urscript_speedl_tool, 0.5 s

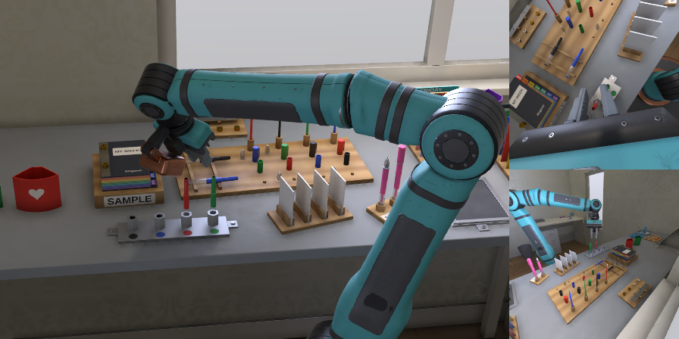R -82 883 1479, 30 86 41, 80 0 -59, 23. Camera 1047, 2 52 85, 100 -3 0

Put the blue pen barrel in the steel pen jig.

speedl(in_tool([0.076, -0.029, 0.065, -0.15, -0.58, 0.41]), a=5)
rq_move(201)
